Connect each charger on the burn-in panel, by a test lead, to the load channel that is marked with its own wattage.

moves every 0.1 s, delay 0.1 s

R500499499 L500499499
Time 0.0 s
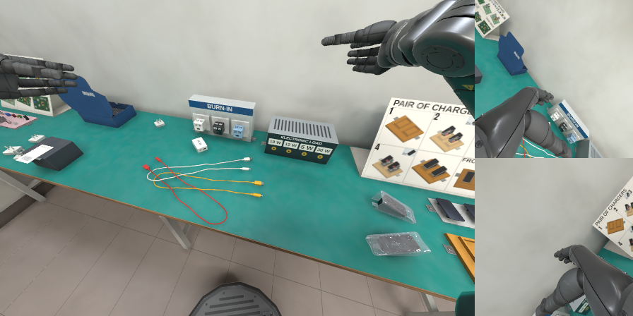C545 R558518359446524581584519550096t515488623i521606624m504606625r487607622l472604602e620548283 L410528339583526549555480419096t515512623i521394624m504394625r487393622l472396602e375581260 E494538

B499497495
B497489482
B493478465
B490467449
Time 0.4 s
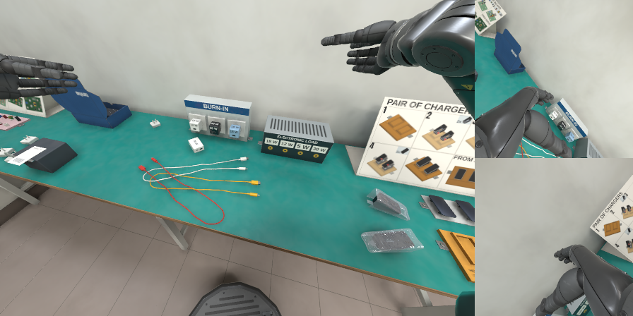C545 R558518359447524581585518550096t515488623i521606624m504606625r487607622l472604602e620548285 L410529339583526549555480419096t515512623i521394624m504394625r487393622l472396602e375581258 E494538

L508496498 B487460437
B485456430
B485456429
B486459433
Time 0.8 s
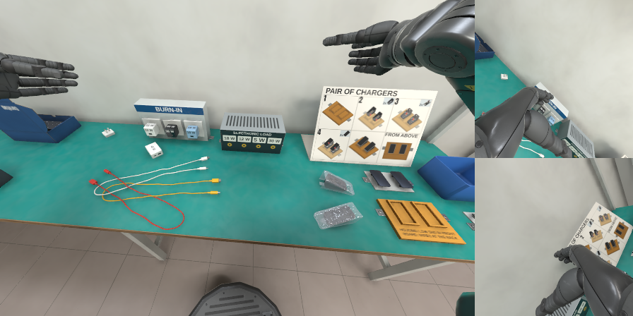C545 R558518359446524581584519550096t515488623i521606624m504606625r487607622l472604602e616548286 L410528339583527549555480419096t515512623i521394624m504394625r487393622l472396602e371581256 E494538

B488466444
B491474458
B495484475
hold
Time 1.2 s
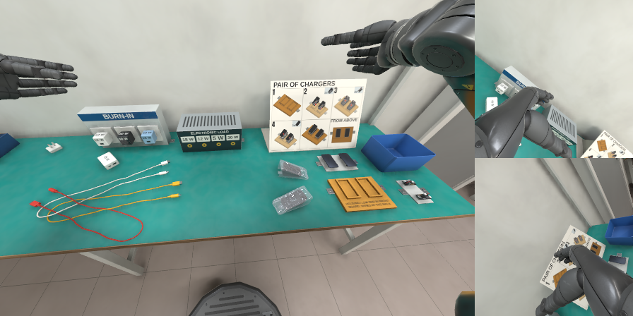C545 R557518359446524581584519551096t515488623i521606624m504606625r487607622l472604602e618548284 L409528340583527549555481419096t515512623i521394624m504394625r487393622l472396602e374581260 E494538

hold
hold
hold
hold
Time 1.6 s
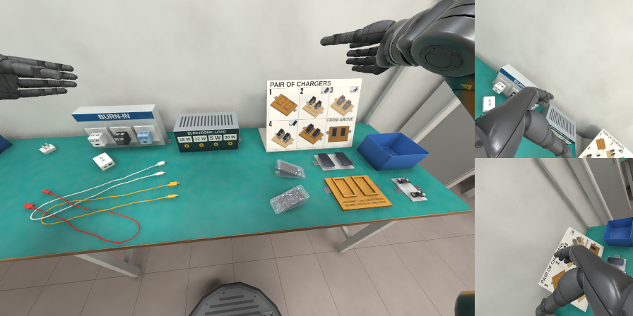C545 R558518359446524581584518550096t515488623i521606624m504606625r487607622l472604602e621548283 L410528340583526549555480419096t515512623i521394624m504394625r487393622l472396602e376581260 E494538

hold
hold
hold
hold
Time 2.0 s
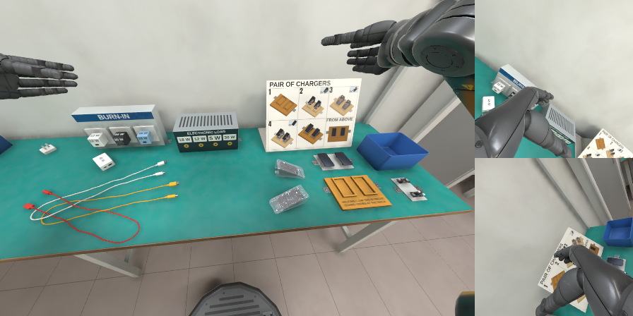C545 R558518359446524581584519550096t515488623i521606624m504606625r487607622l472604602e620548283 L410528339583526549555480419096t515512623i521394624m504394625r487393622l472396602e375581260 E494538

E507500
E530498
E562497
E593495
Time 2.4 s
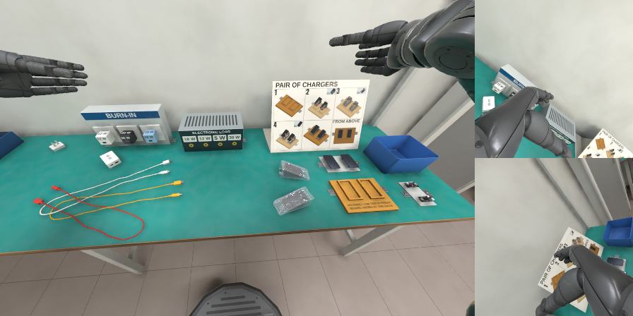C545 R569518353454524585589519542096t515488623i521606624m504606625r487607622l472604602e624548272 L420528347587526542547480414096t515512623i521394624m504394625r487393622l472396602e378581271 E499538

E611495
E607495
E582496
hold
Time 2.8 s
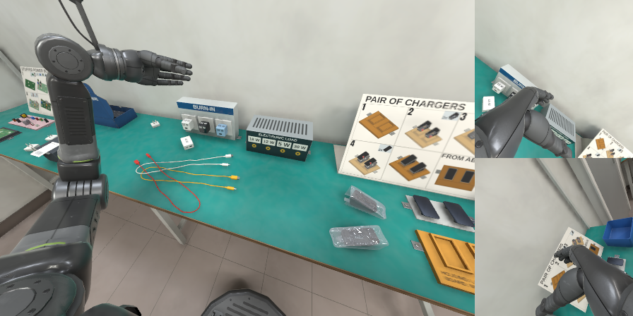C543 R614518312494524597598519502096t515488623i521606624m504606625r487607622l472604602e630548216 L476529369596526501507480402096t515512623i521394624m504394625r487393622l472396602e406581317 E524537

hold
hold
hold
hold
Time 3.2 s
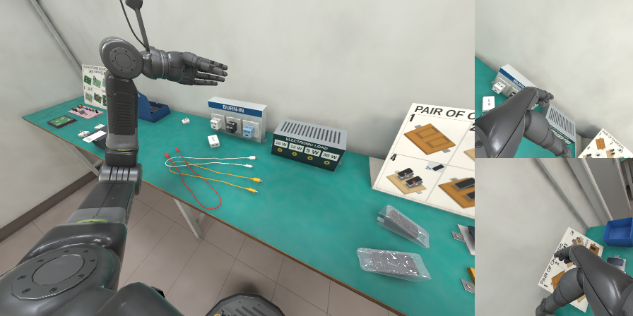C543 R620519303501524597598519494096t515488623i521606624m504606625r487607622l472604602e629548206 L486529370596526494500480402096t515512623i521394624m504394625r487393622l472396602e413582324 E528537

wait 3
Li498500500m500512501r500507501l500501500
Li496500500m500543488r500533498l502518507
Li495500500m501558464r502561474l505549500
Lm502544455r502555453l507562474
Li498500500m502520466r504530452l505543455
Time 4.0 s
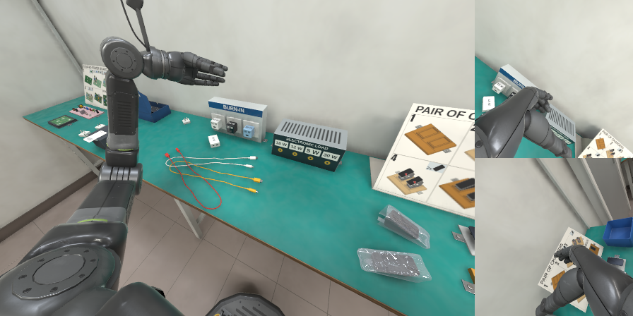C543 R620519303501524597598519494096t515488623i521606624m504606625r487607622l472604602e629548206 L486529370596526494500480402076t515512623i517395624m505447602r486444608l474432608e413582324 E528537

Lm501505485r502507473l503515461
Lm500502493l501500480
Lm500500495r500500494
Ll501500497
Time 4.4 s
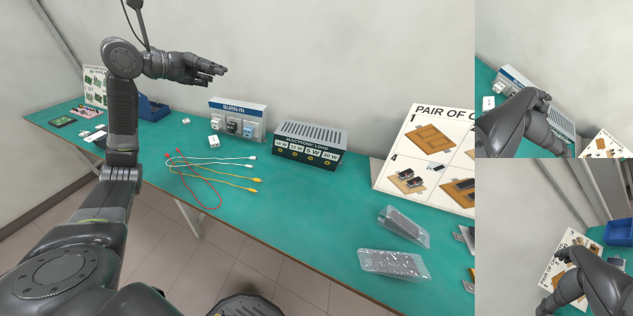C543 R620519303501524597598519494096t515488623i521606624m504606625r487607622l472604602e629548206 L486529370596526494500480402072t515512623i516395624m506457577r490460570l479461562e413582324 E528537

L502500499
L506502501501501501500l500500499e498498500
L512505502502502503500e496496500
L517509504504503504500e494493499
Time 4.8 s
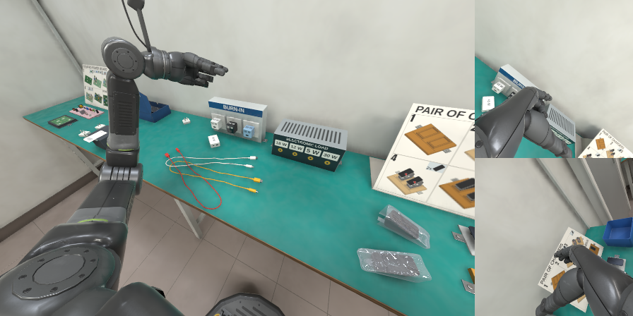C543 R620519303501524597598519494096t515488623i521606624m504606625r487607622l472604602e629549206 L488529371596527494499481402072t515512623i515394624m506456574r490460566l479461560e412581324 E528537

L521513506504504504500e493493499
L524519508504504505500e492492498
L525524509504504506500e491491498
L525530510505504506500e489490497
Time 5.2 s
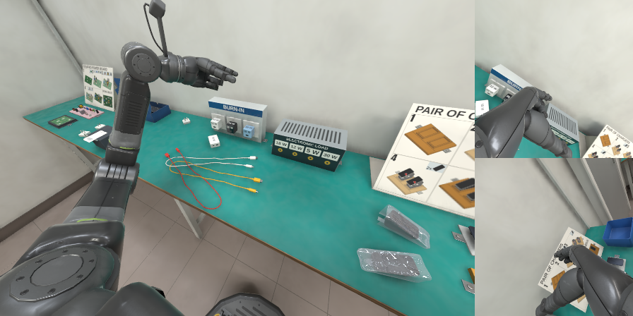C543 R620519303501524597598519494096t515488623i521606624m504606625r487607622l472604602e629548206 L496536373594534490495486401072t515512623i515394624m506456574r490460566l479461560e410578323 E528537

L523537511505504506500e487490496
L520543513505504507500e487489496
L516548514505503507500e486488495
L510554514504503507500e486489494
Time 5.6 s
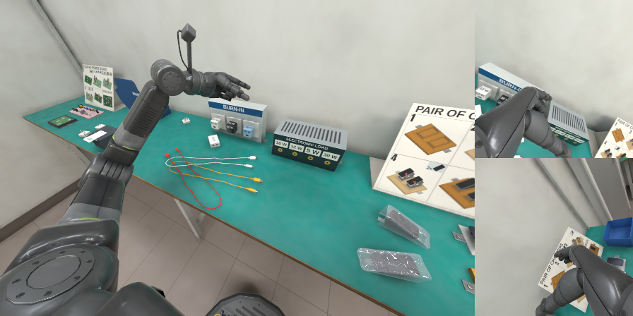C543 R620519303501524597598519494096t515488623i521606624m504606625r487607622l472604602e629548206 L504548377590541488491491401072t515512623i515394624m506456574r490460566l479461560e406575322 E528537

L503557514504502507500e485489493
L496558514504501506500e485489492
L490558513504500506500e486490492
L485556511503499506500e487492492
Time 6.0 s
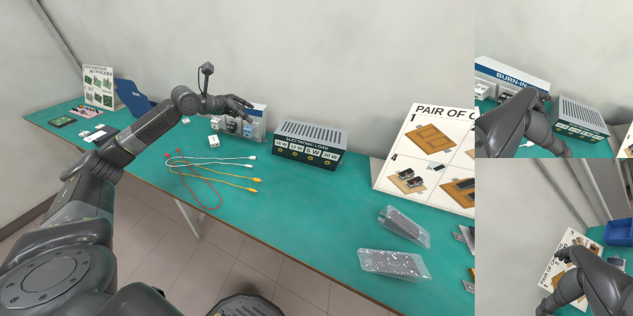C543 R620518303501524597598519494096t515488623i521606624m504606625r487607622l472604602e629548206 L505572383585550488488495401072t515512623i515394624m506456574r490460566l479461560e400570319 E528537

L482553509503498506500e488493492
L480548507503498505500e489493493
L479542505503498504500e490493493
L480535503502499504500e492495494
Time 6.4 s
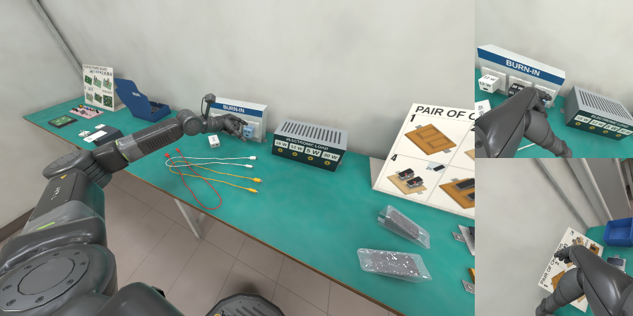C543 R620519303501524597598519494096t515488623i521606624m504606625r487607622l472604602e629548206 L500590387582556491490498400072t515512623i515394624m506456574r490460566l479461560e397568317 E528537

L483527502501499503500e494496495
L486520501501499503500e496498497
L491511500e497499498
L496504500
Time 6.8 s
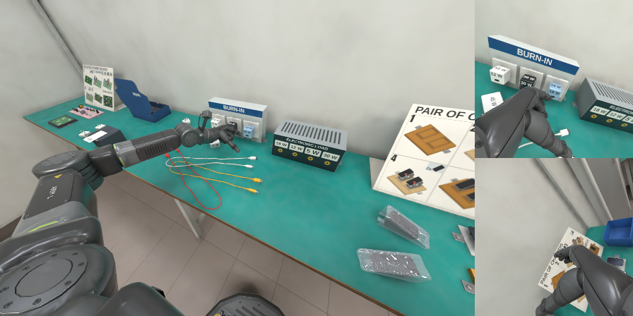C543 R620519303501524597598519494096t515488623i521606624m504606625r487607622l472604602e629549206 L493603389580560493492500400072t515512623i515394624m506456574r490460566l479461560e394566315 E528537

hold
hold
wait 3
L500498498
L500497498
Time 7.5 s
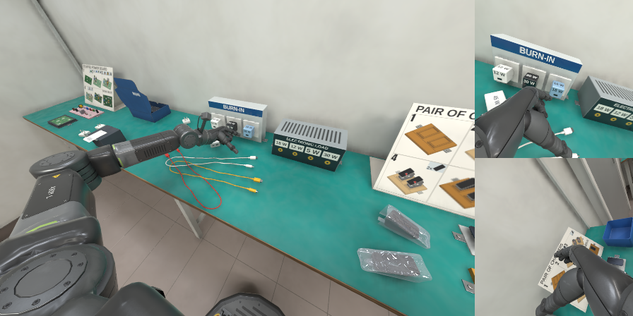C543 R620518303501524597598519494096t515488623i521606624m504606625r487607622l472604602e629548206 L492603389579560494492500400072t515512623i515394624m506456574r490460566l479461560e394566315 E528537

L500497498
hold
hold
hold
L503501498500500502500t500495501i500505501
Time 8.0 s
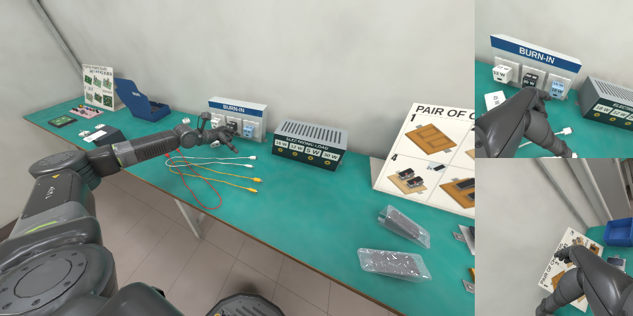C543 R620518303501524597598519494096t515488623i521606624m504606625r487607622l472604602e629548206 L492603388579560493492500400072t515512623i515394624m506456574r490460566l479461560e394566315 E528537

L505504498500500504500t500489502i500510502
L508507498501500505500t500488501i500511501
L508508499501499506500t500489500i500513496
L509509498501499508500t500490494i500511491
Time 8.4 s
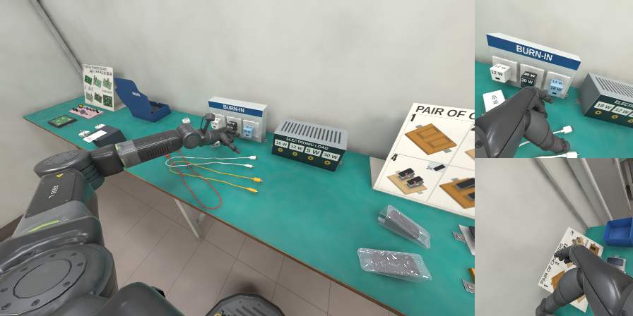C543 R620518303501524597598519494096t515488623i521606624m504606625r487607622l472604602e629548206 L494605388577564494492500400055t515501625i516406625m506456574r490460566l479461560e395567316 E528537

L510510498501499509500t500489487i500512484
L512511498501500509500t501489483i501511486
L512512498501500510500t501491487i501510491
L513512497501500510500t501489493i501510497
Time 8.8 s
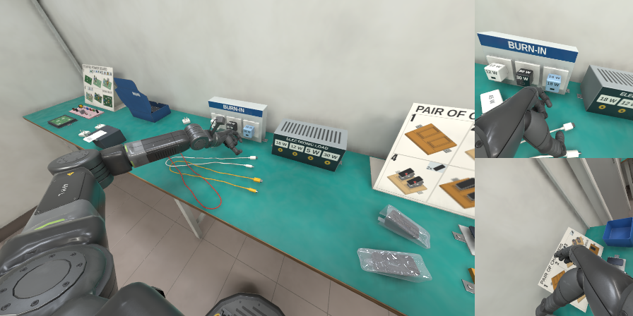C543 R620518303501524597598519494096t515488623i521606624m504606625r487607622l472604602e629548206 L498611388568573495493500400030t517485609i516424608m506456574r490460566l479461560e400569319 E528537

L513513497501499511500t500489498i500505500
L513513497501499511500t500495499i500505500
L513513498501500511500t500499500i500503500
L512512498501500510500
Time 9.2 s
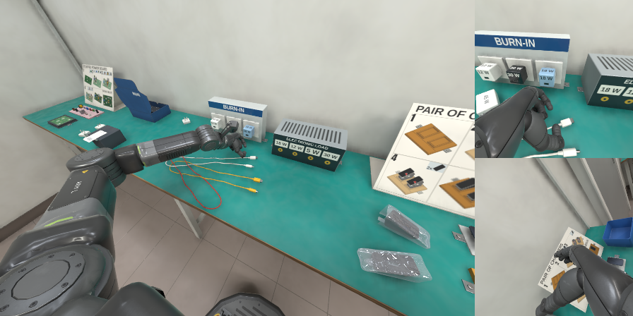C543 R620518303501524597598519494096t515488623i521606624m504606625r487607622l472604602e629548206 L503616387557582496493500400018t517476606i517431608m506456574r490460566l479461560e406571323 E528537

L512512498501500509500t500499500i500501500
L511511497501499508500t500500499i500501500
L510511498501500507500t500496499i501505499m500500498r500499499l500500499
L508510498500500507500t500499500i500501500m500501500r500499500l500501500e514501507
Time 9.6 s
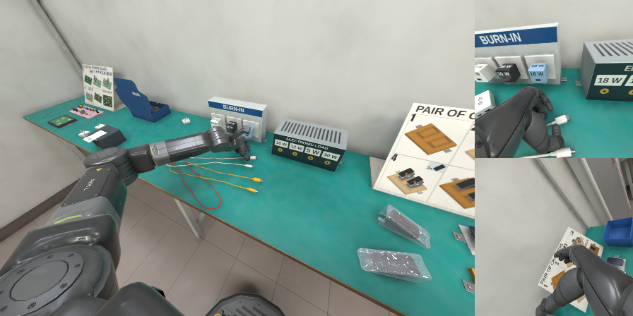C543 R620518303501524597598519494096t515488623i521606624m504606625r487607622l472604602e629548206 L507621386548588497494500400016t517476606i517433607m506456574r490460566l479461560e412573326 E528537

L507510499500500506500t500496500i500503499m500500499r500500499l500500499e513500506
L505509499t500499501i499497501m500500501r500500501l500500501
L503508499
L501508498500500501500
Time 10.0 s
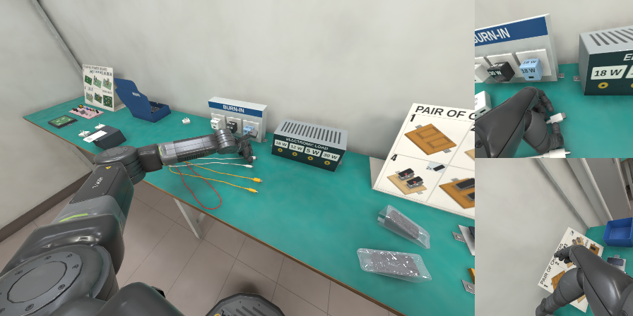C543 R620519303501524597598519494096t515488623i521606624m504606625r487607622l472604602e628548205 L508625386543590497493500400013t517473607i517433608m506457574r490460566l478461560e415574327 E528537

L501507499
hold
hold
hold
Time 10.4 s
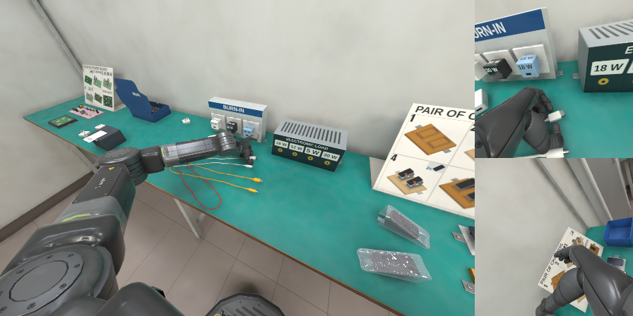C543 R620519303501524597598519494096t515488623i521606624m504606625r487607622l472604602e629548206 L509627386542591497493500400014t517473607i517432608m506457574r490459566l478461560e416575328 E528537

hold
L500501499
L500502499
Lt501501499i500501499
Lt501501500
hold
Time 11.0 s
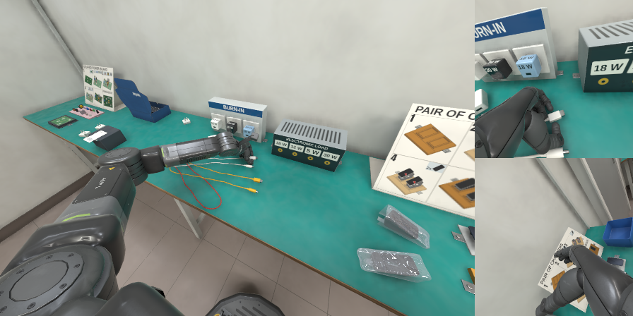C543 R620519303501524597598519494096t515488623i521606624m504606625r487607622l472604602e629549206 L509628387542591497493500400014t517473606i517432607m506457574r490459566l478461560e416575328 E528537

hold
hold
Lt500496501i501504501
hold
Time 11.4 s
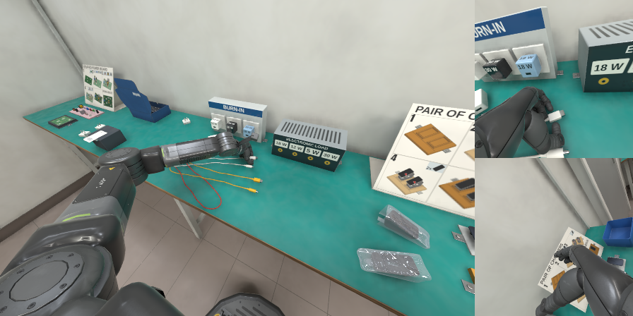C543 R620519303501524597598519494096t515488623i521606624m504606625r487607622l472604602e629549206 L509628387542591497493500400014t518474606i517433607m506457574r490459566l478461560e416575328 E528537

Li501504501
Lt499497500i500505500
Li500505500
Lt499497500i500505500
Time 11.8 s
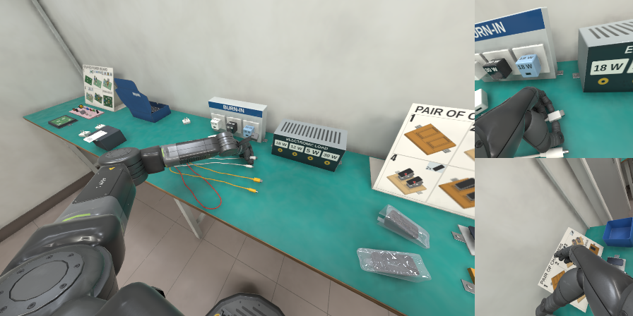C543 R620519303501524597598519494096t515488623i521606624m504606625r487607622l472604602e629549206 L509627387542591497493500400007t518470606i518438608m506457574r490459566l478461560e416575328 E528537

L499501499t499497500i500505500
Lt500499499i500502499l500500499
Lt500494497i501506496m500500498r500500498l501500498
Lt501490495i502510494m500500497r500500497l501500497
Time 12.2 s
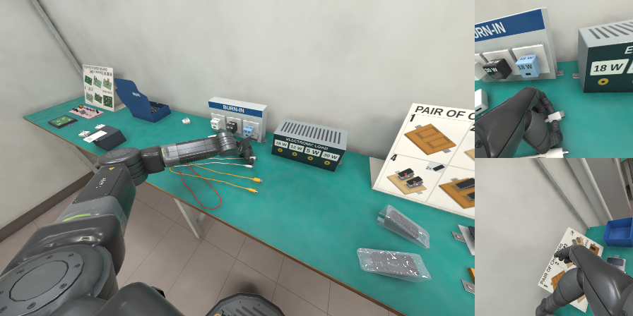C543 R620519303501524597598519494096t515488623i521606624m504606625r487607622l472604602e629549206 L509627387542591497493500400005t518469606i518441608m506457574r490459566l478461560e416575328 E528537

Lt501488495i502511494m500500497
Lt501487494i503513493m500500497r500500497l501500497
Lm500500497r500500497
Lm500500497l501500498
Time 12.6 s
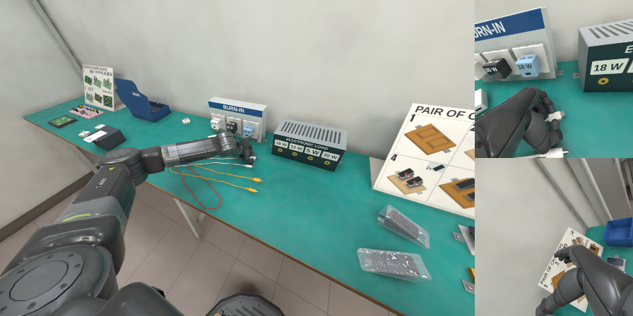C543 R620519303501524597598519494096t515488623i521606624m504606625r487607622l472604602e629548206 L509628386542591497493500400003t518467606i524441608m506457569r490460562l479461556e416575328 E528537

Li497513492m500500497r500500497l500500498
hold
L499494499t502488493i494513492m500500497r500500497l500500498
L498483499t502487493i493511494m500500497r500499497l500499498
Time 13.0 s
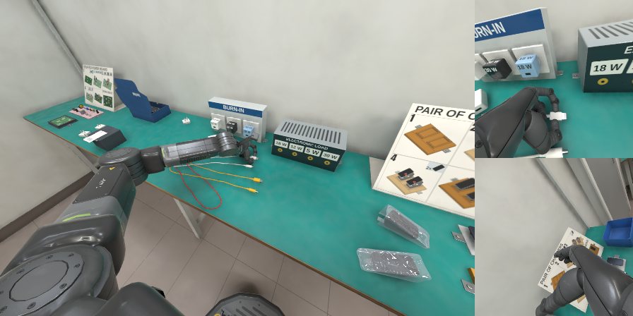C543 R620519303501524597598519494096t515488623i521606624m504606625r487607622l472604602e628549206 L509627386542591497493500400002t517467606i528443608m506456566r490460559l479461554e416575328 E528537

L498470500500498500500
L496461500501494500500t502491495i493509495m500499498l500499499
L494466499500488500500t501495497i495507496r499499499l500499499
L492478500500483500500m500499499
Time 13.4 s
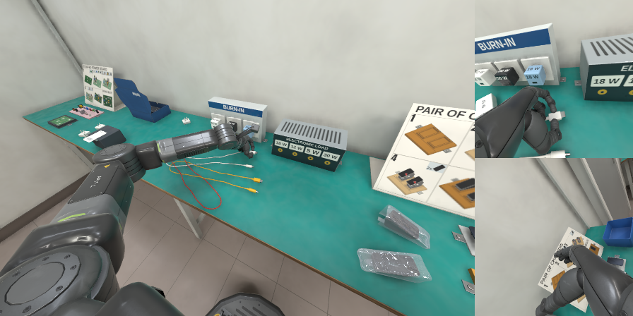C543 R620519303501524597598519494096t515488623i521606624m504606625r487607622l472604602e629548205 L508616387542591501501500400003t517466606i520440609m506456563r490459557l479459552e415571328 E528537

L490491501500480500500t501494497i500510495r499499499l500499499e505497503
L490495502500479500500t501495497i501509495r500499499
L490496502500479500500r500498499
L490497500500479500500t500494496
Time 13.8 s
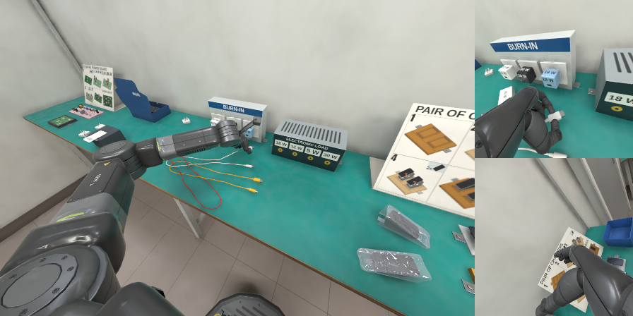C543 R620519303501524597598519494096t515488623i521606624m504606625r487607622l472604602e628548205 L505613388541590510524500403004t518467607i518441609m506455563r490458556l478458551e416570329 E528537

L490497500500479500500t500494497
L490497501500479500500
L490497501500479500500t500494497
L490497501500479500500t499494497
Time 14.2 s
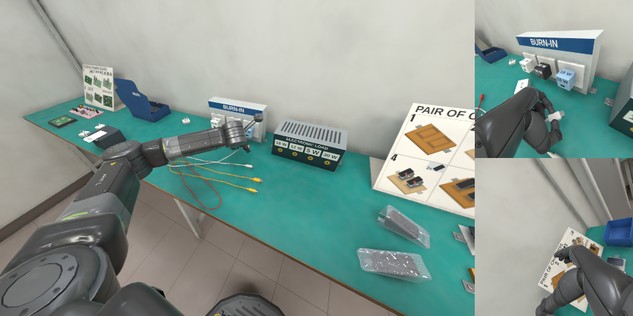C543 R620519303501524597598519494096t515488623i521606624m504606625r487607622l472604602e628548206 L500612389537590522552500415004t517467607i518441609m506455563r490457556l478458551e421572330 E528537

L491497501500479500500e516499505
L491497502500478501500
L491496502500478501500
L490497501500479500500
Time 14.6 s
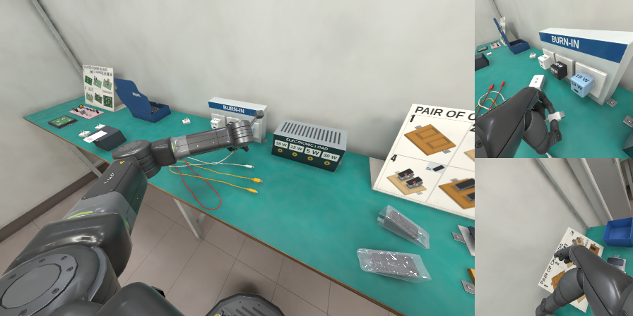C543 R620519303501524597598519494096t515488623i521606624m504606625r487607622l472604602e629549206 L497612390529591531574500432004t516467606i518441609m506455563r490457556l478458551e427572332 E528537

L493497505500481500500
L498499511500483500500
L504500518500487500500
L508501521
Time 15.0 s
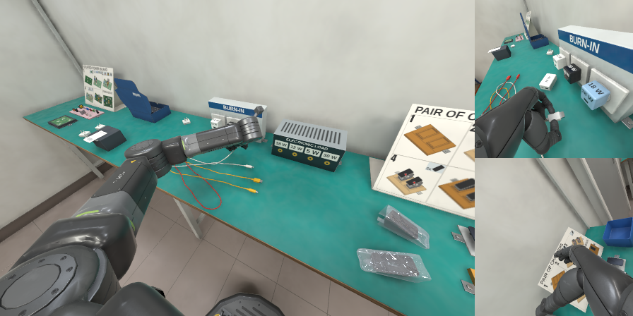C543 R620519303501524597598519494096t515488623i521606624m504606625r487607622l472604602e629549205 L495611393522590536586500449004t516467606i518441609m506455563r490457556l478458551e432573333 E528537

L508500517500497500500
L505499508t500494497i502509495
hold
L499499499
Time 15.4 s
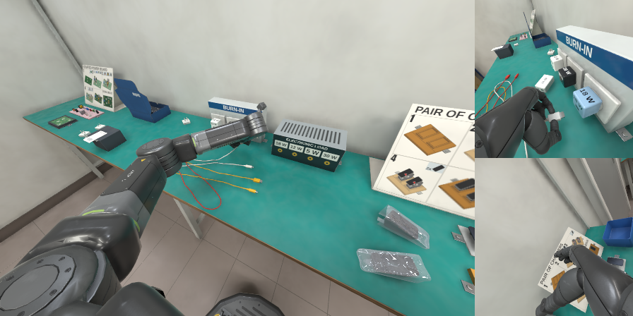C543 R620519303501524597598519494096t515488623i521606624m504606625r487607622l472604602e628549205 L498612398520591537588500453004t516467606i518441609m506455563r490457556l478458551e439573334 E528537

Lt500495497
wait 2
L499499500
L499500500
hold
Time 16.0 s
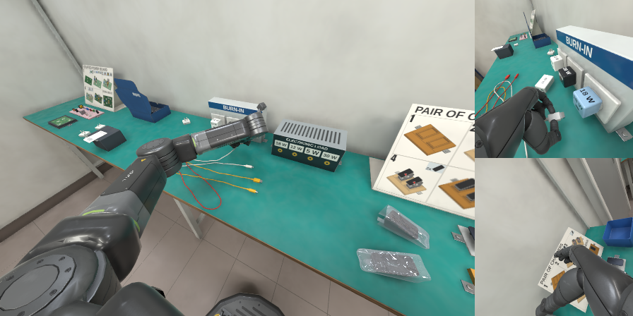C543 R620519303501524597598519494096t515488623i521606624m504606625r487607622l472604602e628549205 L498612398520591537588500453004t516467606i519441609m506455563r490457556l478458551e439573334 E528537

L499499500
hold
hold
L502499506501497501500
L506499513502493503500e523495503
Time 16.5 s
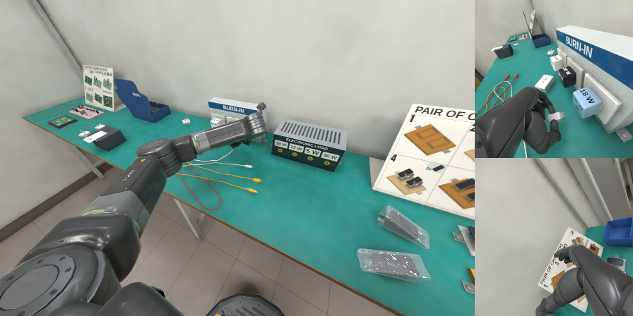C543 R620519303501524597598519494096t515488623i521606624m504606625r487607622l472604602e628549205 L497612399520591537588500453004t516467606i519441609m506455563r490457556l478458551e439573334 E528537

L508499517502491503500
L508498515502492503500
L504498509501495502500
hold
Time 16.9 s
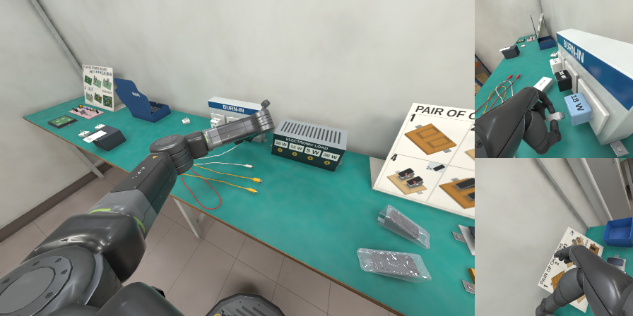C543 R620519303501524597598519494096t515488623i521606624m504606625r487607622l472604602e628548205 L500612405513590541592504462004t516467606i519441609m506455563r490457556l478458551e448571335 E528537

hold
hold
hold
L500500501500499500500
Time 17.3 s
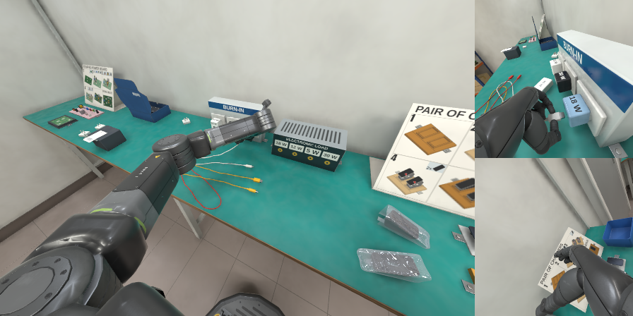C543 R620519303501524597598519494096t515488623i521606624m504606625r487607622l472604602e628548205 L500612405512590541593505463004t516467606i519441609m506455563r490457556l478458551e450571335 E528537

L501500502
L502500502
L501499502
L500499502
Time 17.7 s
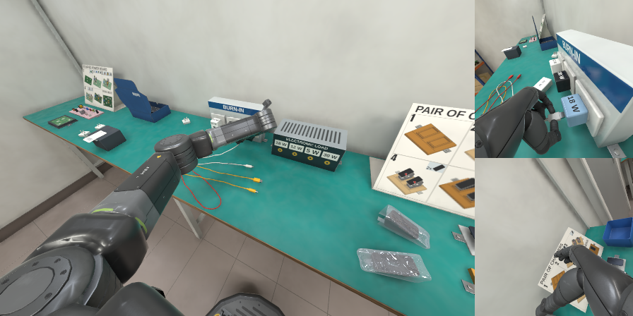C543 R620519303501524597598519494096t515488623i521606624m504606625r487607622l472604602e628548205 L501612406511590541593505464004t515467606i519441609m506455563r490457556l478458551e452571335 E528537

L500499502
L500500501
L500500501t501494497i502510495
L500500501t501492496i502511494
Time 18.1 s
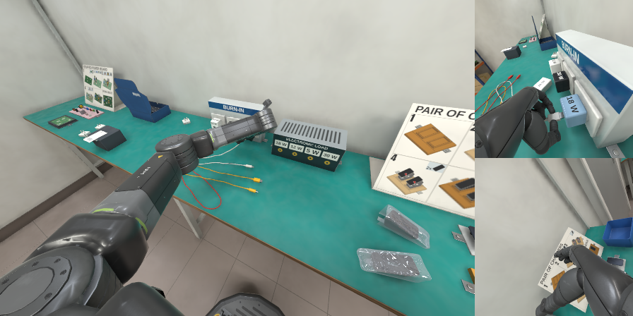C543 R620519303501524597598519494096t515488623i521606624m504606625r487607622l472604602e628548206 L501612406512590541593505464004t515467606i519441609m506455563r490457556l478458551e453571335 E528537

L500500501t501491496i502512493
Lt501490495i501513492
Lt502488494i502514491
L499500500500499500500i502515491
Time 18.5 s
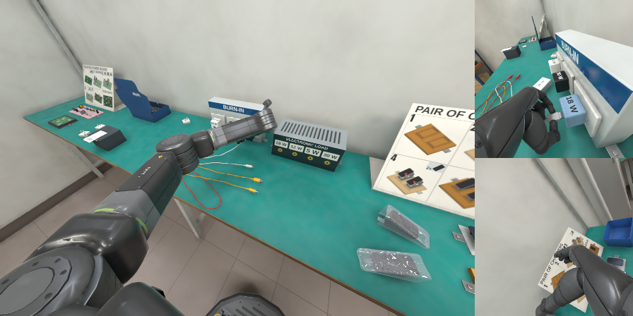C543 R620519303501524597598519494096t515488623i521606624m504606625r487607622l472604602e628548206 L501612407512590541593505464004t514467606i518440609m506455563r490457556l478458551e453571335 E528537

Lt502489494
Lt502488494
Li498513492
L501499500t503488494i497512493
